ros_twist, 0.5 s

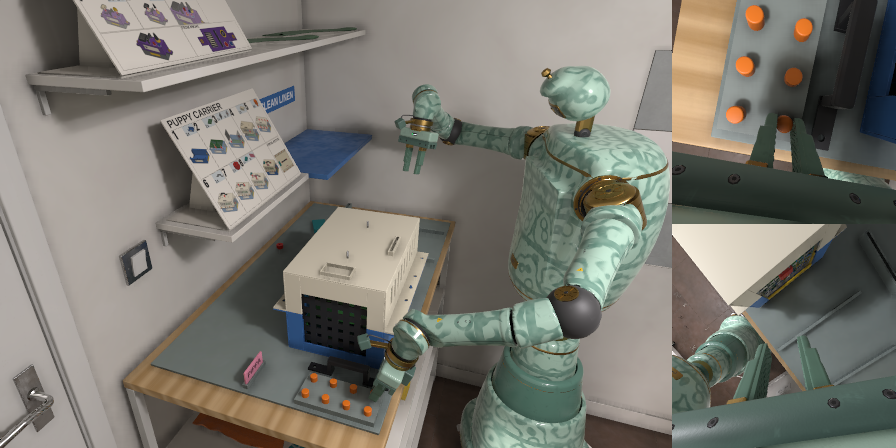R 444 -182 1242, 16 19 -97, 77 -64 0, 31. L 545 414 919, 36 -10 -93, -28 -96 -1, 17. Base. Camera 564 1175 1728, 8 -89 -45, -100 -8 -1

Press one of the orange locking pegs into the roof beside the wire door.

right_twist: {linear: {x: 0.000, y: 0.000, z: 0.000}, angular: {x: 0.00, y: 0.00, z: 0.00}}
right_gripper: {position: 0.031}
left_twist: {linear: {x: -0.028, y: -0.006, z: 0.087}, angular: {x: 0.00, y: 0.02, z: 0.02}}
left_gripper: {position: 0.000}
cmd_vel: {linear: {x: 0.000, y: 0.000}, angular: {z: 0.000}}
